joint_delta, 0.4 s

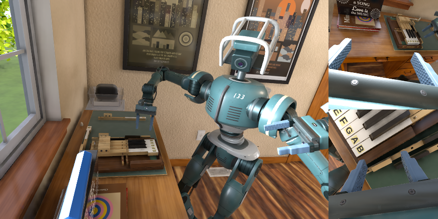R joints 92 96 -100 135 -93 63 -5, 336 -312 115, 26 26 -93, 69 -72 -1, 63. L joints 1 53 58 137 -63 90 -2, 299 291 357, 59 -70 -41, -74 -67 9, 110. Torso joints 358. Base. Camera 919 441 631, -64 -67 -39, -75 65 11

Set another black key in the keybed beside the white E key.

R461519476481538473283500 B500500500
